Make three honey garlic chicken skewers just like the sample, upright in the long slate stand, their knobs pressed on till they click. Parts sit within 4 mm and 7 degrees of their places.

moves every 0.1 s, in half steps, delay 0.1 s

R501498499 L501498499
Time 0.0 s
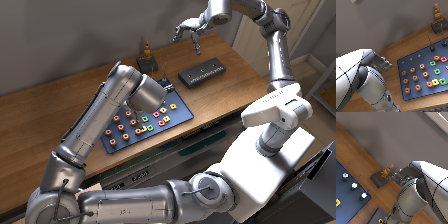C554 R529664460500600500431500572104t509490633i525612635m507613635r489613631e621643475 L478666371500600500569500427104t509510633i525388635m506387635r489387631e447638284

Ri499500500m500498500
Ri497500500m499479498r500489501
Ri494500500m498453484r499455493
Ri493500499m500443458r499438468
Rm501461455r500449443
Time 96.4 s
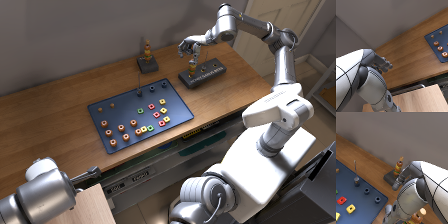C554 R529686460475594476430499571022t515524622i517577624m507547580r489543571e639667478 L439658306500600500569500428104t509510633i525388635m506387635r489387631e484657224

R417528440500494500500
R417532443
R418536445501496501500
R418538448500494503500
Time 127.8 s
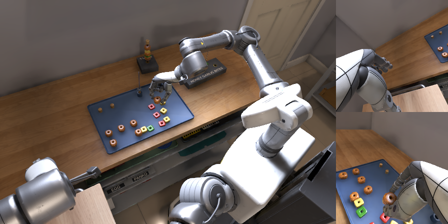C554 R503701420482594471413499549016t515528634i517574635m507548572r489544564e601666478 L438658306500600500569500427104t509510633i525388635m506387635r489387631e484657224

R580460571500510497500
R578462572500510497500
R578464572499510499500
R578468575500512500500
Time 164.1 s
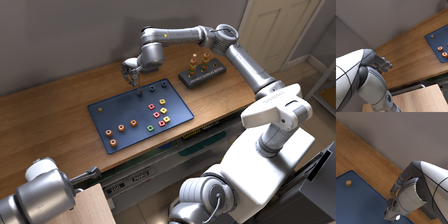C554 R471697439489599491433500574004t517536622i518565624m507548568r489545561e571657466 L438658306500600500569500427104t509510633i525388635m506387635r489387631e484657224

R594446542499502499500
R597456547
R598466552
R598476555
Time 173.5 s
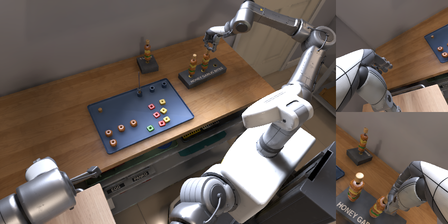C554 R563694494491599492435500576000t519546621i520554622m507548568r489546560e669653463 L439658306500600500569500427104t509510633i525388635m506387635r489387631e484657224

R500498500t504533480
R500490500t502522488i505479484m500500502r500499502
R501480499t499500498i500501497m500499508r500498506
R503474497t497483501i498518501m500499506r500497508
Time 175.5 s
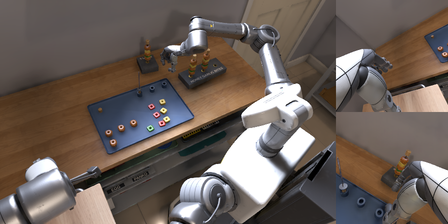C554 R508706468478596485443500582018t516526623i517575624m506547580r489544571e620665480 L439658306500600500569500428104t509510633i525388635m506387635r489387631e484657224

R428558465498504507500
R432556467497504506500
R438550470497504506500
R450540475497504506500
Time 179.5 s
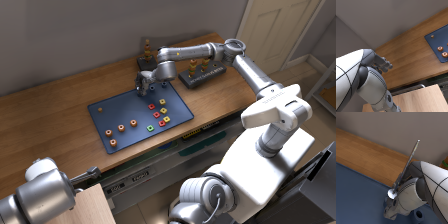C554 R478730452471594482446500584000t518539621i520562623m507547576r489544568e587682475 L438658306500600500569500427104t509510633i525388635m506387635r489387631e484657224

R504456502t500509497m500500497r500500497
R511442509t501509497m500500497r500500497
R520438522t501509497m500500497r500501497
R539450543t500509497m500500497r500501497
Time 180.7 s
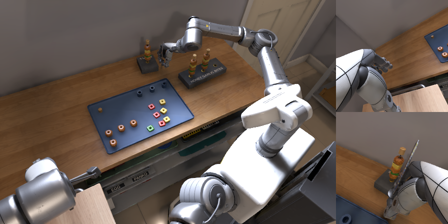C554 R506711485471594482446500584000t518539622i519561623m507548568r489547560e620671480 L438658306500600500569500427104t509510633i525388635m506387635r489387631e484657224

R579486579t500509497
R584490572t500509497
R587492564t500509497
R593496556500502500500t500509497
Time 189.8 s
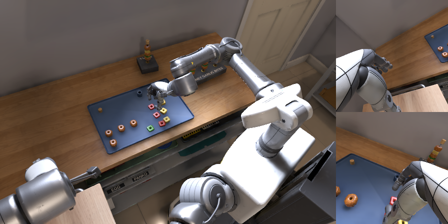C554 R493717420471594483449500586021t515524622i517577624m507547580r489544571e581678473 L438658306500600500569500428104t509510633i525388635m506387635r489387631e484657224

R436530450
R450524459
R466518471
R481510485
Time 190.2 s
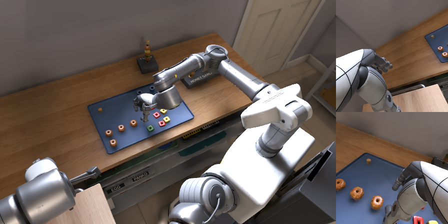C554 R480724410471594483449500586021t515524622i517577624m507547580r489544571e564682463 L438658306500600500569500428104t509510633i525388635m506387635r489387631e484657224

R492502494
hold
R501498499
hold
hold
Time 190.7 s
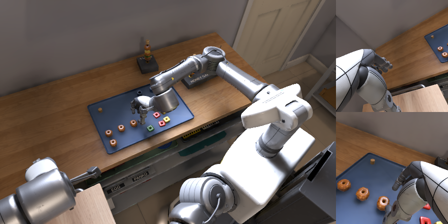C554 R477725408471594482449500586021t515524622i517577624m507547580r489544571e561683461 L439658306500600500569500427104t509510633i525388635m506387635r489387631e484657224

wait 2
R504498502
R506498503
R504498502
hold
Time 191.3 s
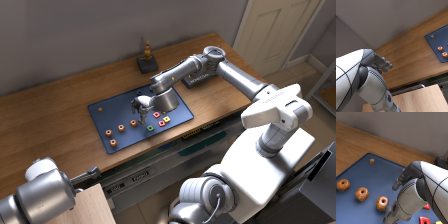C554 R478725408471594482449500586021t515524622i517577624m507547580r489544571e562683461 L438658306500600500569500427104t509510633i525388635m506387635r489387631e484657224

hold
R494516497
R489536494
R488544492e489536485
R489540494e492532488
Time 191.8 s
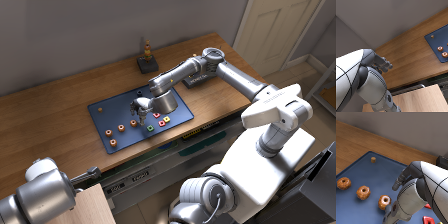C554 R476729408471594482449500586021t515524622i517577624m507547580r489544571e561685460 L439658306500600500569500428104t509510633i525388635m506387635r489387631e484657224

R495528494
R497516497
R500506497
hold
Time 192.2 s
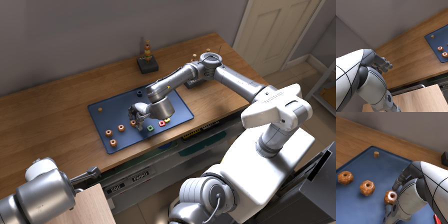C554 R474736407471594482449500586021t515524622i517577624m507547580r489544571e560690459 L438658306500600500569500428104t509510633i525388635m506387635r489387631e484657224

hold
hold
Rt501503500i501496500
Rt501505500i501495500
Rt501505500i501495500
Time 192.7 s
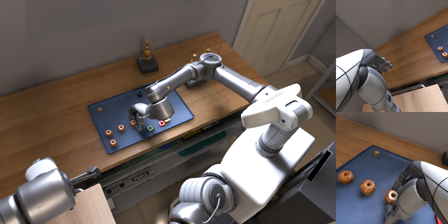C554 R474736406471594482449500586019t516526622i517575624m507547580r489544571e560690459 L438658306500600500569500427104t509510633i525388635m506387635r489387631e484657224

Rt501505500i500495500
Rt500501499i500498499
Rt500504498i500496498m500500498r500500498
R503486500m500500496r500500497
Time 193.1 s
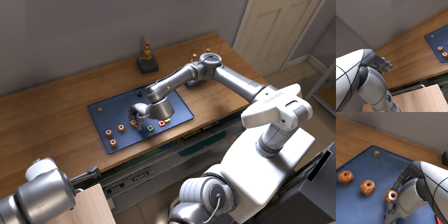C554 R474736406471594482449500586015t516529622i518572624m507547580r489544571e560690459 L438658306500600500569500427104t509510633i525388635m506387635r489387631e484657224

R503466500r500500497
R510448505t500504500m500500497r500500497
R522436515t500504500m500500497r500500497
R542436532t500504500m500500497r500501497
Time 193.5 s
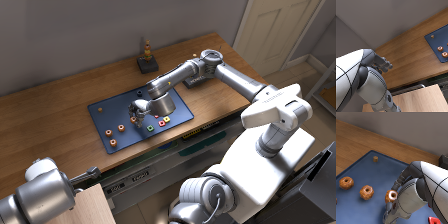C554 R475728407470594482449500586014t516529622i518572623m507547575r489544567e560686459 L438658306500600500569500427104t509510633i525388635m506387635r489387631e484657224

R561444544500498500500e557472543
R574452555t500504499m500501498e573482545
R582456561
R585458564
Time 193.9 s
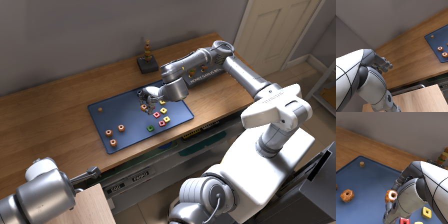C554 R488716417470594482449500586014t516530622i518572623m507548572r489545564e571680468 L438658306500600500569500427104t509510633i525388635m506387635r489387631e484657224

R586462562
R586460562
R586460565
R586462565
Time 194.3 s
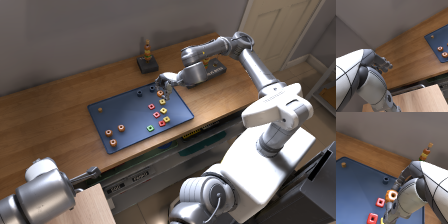C554 R506708431470594482449500586014t516530622i518572623m507548572r489545564e593674477 L438658306500600500569500427104t509510633i525388635m506387635r489387631e484657224

R585460564e620482513
R586460562
R585460564
R585460564500498500500
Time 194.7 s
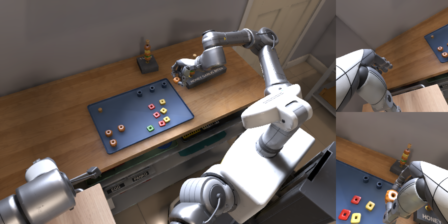C554 R524699445470594482449500586014t516530622i518572623m507548572r489545564e620669480 L438658306500600500569500427104t509510633i525388635m506387635r489387631e484657224

R586464565
R584468569
R581470572
R580474574
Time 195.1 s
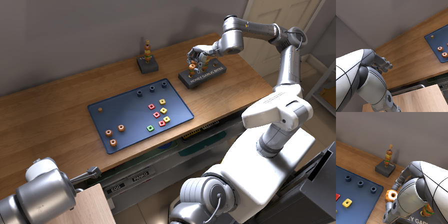C554 R544691462470594482448500585014t516530622i518572623m507548572r489545564e654661473 L439658306500600500569500427104t509510633i525388635m506387635r489387631e484657224

R580478576t500503499i501496499r500500499
R578484578
R575488580500498500500
R575492583t499504499
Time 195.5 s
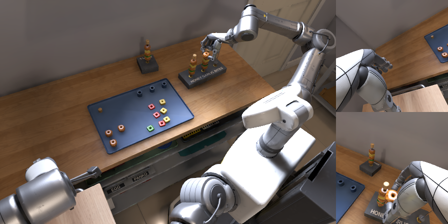C554 R560687479471594482447500585014t516529622i518572623m507548572r489545563e674653460 L439658306500600500569500427104t509510633i525388635m506387635r489387631e484657224

R572496586
R569502586
R564506583
R554506572501500499500
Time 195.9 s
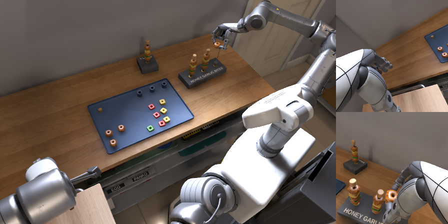C554 R573687496471594481447500585014t516529622i518572623m507548572r489545563e681647452 L439658306500600500569500427104t509510633i525388635m506387635r489387631e484657224

R544506557
R531504540
R517502522
R510500508
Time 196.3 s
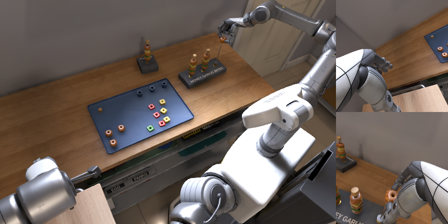C554 R581689507471594481446500584014t516529622i518572623m507548572r489545563e683645450 L439658306500600500569500427104t509510633i525388635m506387635r489387631e484657224

R504500502
hold
hold
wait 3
R500498494
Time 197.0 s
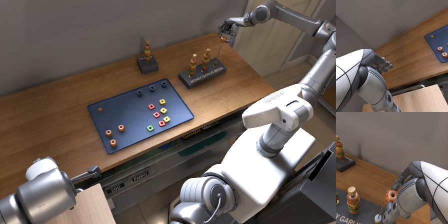C554 R581689508471594482447500585014t516529622i518572623m507548572r489545563e683645450 L439658306500600500569500427104t509510633i525388635m506387635r489387631e484657224

hold
hold
hold
R495506488
R488512481
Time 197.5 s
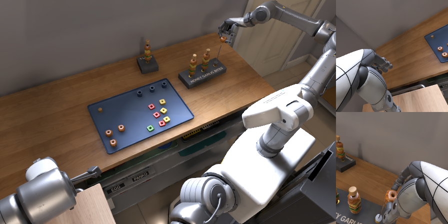C554 R581689507471594482447500585014t516529622i518572623m507548572r489545563e683645449 L439658306500600500569500427104t509510633i525388635m506387635r489387631e484657224

R492514485
R497516494
R501522499499500501500
R501526499
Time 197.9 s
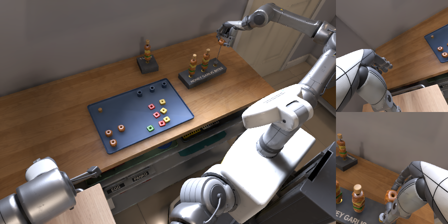C554 R579692505471594482447500585014t516529622i518572623m507548572r489545563e683646450 L439658306500600500569500427104t509510633i525388635m506387635r489387631e484657224

R501532499
R502540496
R502554496
R501564499
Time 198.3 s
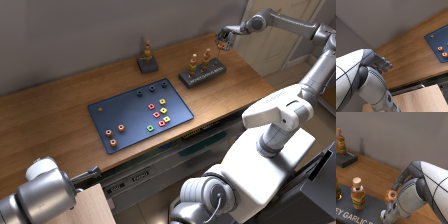C554 R579700505471594481447501585014t516529622i518572623m507548572r489545563e683647450 L439658306500600500569500427104t509510633i525388635m506387635r489387631e484657224

R501570499
R501570499
R501558499
R501542499
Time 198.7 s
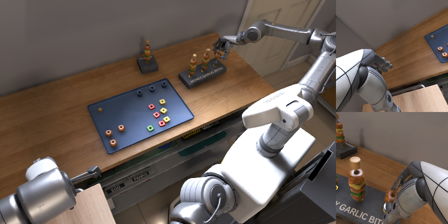C554 R579715505471594481447501585014t516529622i518572623m507548572r489545563e682651452 L439658306500600500569500427104t509510633i525388635m506387635r489387631e484657224

R501524499
R501512499
R501504499
hold
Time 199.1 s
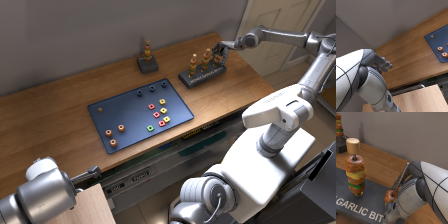C554 R579721505471594481447500585014t516529622i518572623m507548572r489545563e682654454 L439658306500600500569500427104t509510633i525388635m506387635r489387631e484657224

hold
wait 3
R503498500
hold
hold
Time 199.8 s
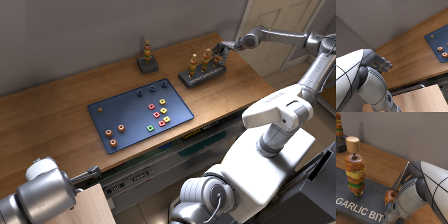C554 R579722505471594481447500585014t516529622i518572623m507548572r489545563e682654454 L439658306500600500569500427104t509510633i525388635m506387635r489387631e484657224

hold
Rt500502500i500498500
R501500499t500499500i500499500
Ri500501500
R501500499t500499500
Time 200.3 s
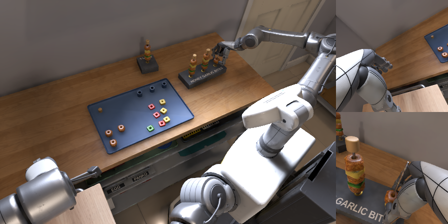C554 R579722505471594481447500585015t516528622i518572624m507548572r489545563e682654454 L439658306500600500569500427104t509510633i525388635m506387635r489387631e484657224

Rt500499500i500501500
R501494499t500499500i500501500
R501476499t500498500i500502500
R501450499i500502500m500500502r500499502
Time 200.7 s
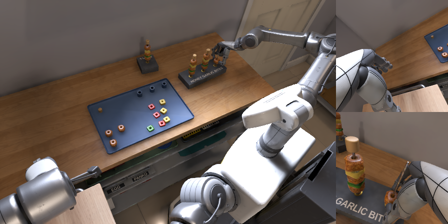C554 R579721505471594481447501585017t516527622i518574624m507548572r489545563e682654454 L439658306500600500569500427104t509510633i525388635m506387635r489387631e484657224

R500422497m500499505r500499505
R500402497t500499500i499501500m500499506r500499506
R499392493500502500500m500500505
R493394480501504499500m500500503r500500503
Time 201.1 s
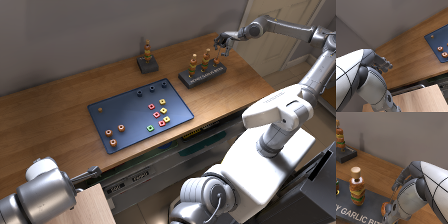C554 R579704505471594481447500585019t516525622i517576624m507547578r489543569e683648451 L439658306500600500569500428104t509510633i525388635m506387635r489387631e484657224

R477418448500514497500
R463446420499524496500
R454472404497530494500m500500501e479518530
R450488400497530494500e459536553
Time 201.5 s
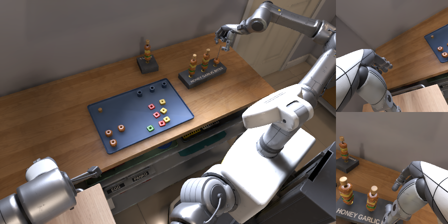C554 R572688490471595486461502592020t516525622i517576624m507547580r489544571e681646451 L439658306500600500569500428104t509510633i525388635m506387635r489387631e484657224

R443500401499532496500e431556579
R440510403499532496500
R437516406499532493500
R433520407499532493500
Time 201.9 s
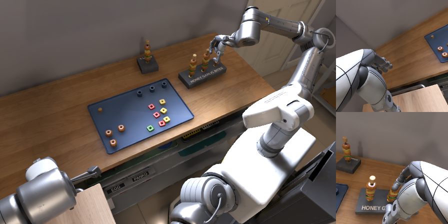C554 R562689472470595492482503598020t516525622i517576624m507547580r489544571e669655464 L439658306500600500569500428104t509510633i525388635m506387635r489387631e484657224

R430526407499530493500e317504566
R428530409499530493500e315470540
R429534413499530493500e316456517
R428538417499530493500e319456499
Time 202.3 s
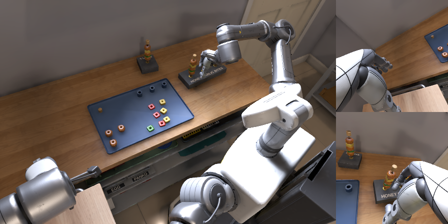C554 R547695453473596498506504600020t516525622i517576624m507547580r489544571e632657478 L439658306500600500569500428104t509510633i525388635m506387635r489387631e484657224

R428540423497528494500e328454477
R429542424499528496500e338456460
R429542427499530496500e347458447
R429542427499530496500e356458433
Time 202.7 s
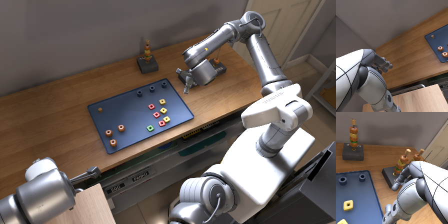C554 R531704436478597504528503596020t516525622i517576624m507547580r489544571e594647474 L438658306500600500569500428104t509510633i525388635m506387635r489387631e484657224

R429542427499530496500e367460421
R427544425497530497500e377466412
R429542427497528497500e390470405
R430542428497528497500e399470394
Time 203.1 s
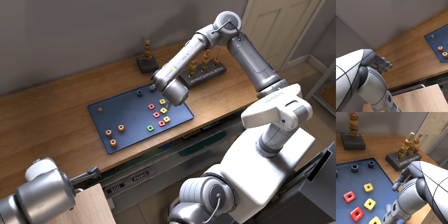C554 R515714420483598508549501587020t516525622i517576624m507547580r489544571e565638456 L438658306500600500569500428104t509510633i525388635m506387635r489387631e484657224

R431540430497528497500e409484393
R434536433497526497500e421512410
R446530443497522500500
R460524458497516500500
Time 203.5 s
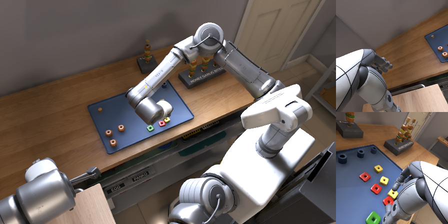C554 R500723406488599511566499575020t516525622i517576624m507547580r489544571e545635434 L438658306500600500569500428104t509510633i525388635m506387635r489387631e484657224

R477516475497510500500
R488506487
R497502494
R501500499499500501500
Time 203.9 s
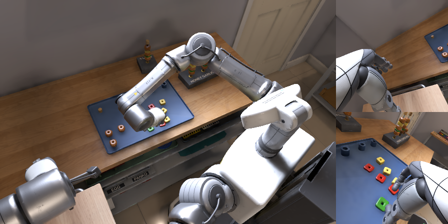C554 R495726401489599511571500570020t516525622i517576624m507547580r489544571e538641427 L438658306500600500569500427104t509510633i525388635m506387635r489387631e484657224

R503498500
hold
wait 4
R504500502
hold
